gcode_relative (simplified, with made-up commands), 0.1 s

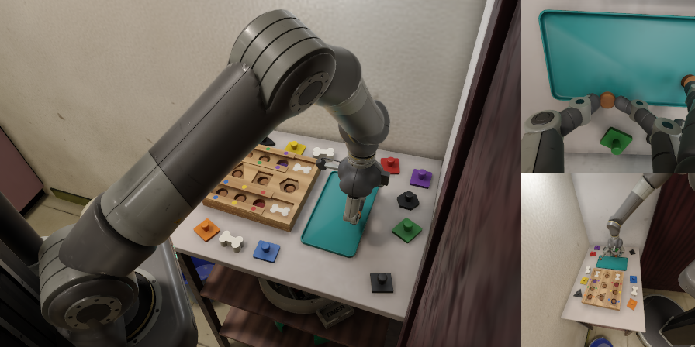R 596 170 59, -2 -2 -100, 72 69 -3, 19, tips 0 -23 175, 30 108 169, 0 19 177, -30 109 169. Base. Camera 234 -392 914, 16 67 -72, 93 -36 -12

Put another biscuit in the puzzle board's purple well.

G91 G1 X-4.3 Y13.2 Z7.3 A0.1 B-0.1 C3.7 S4.1
M100 (index) 0.0 -2.7 1.7
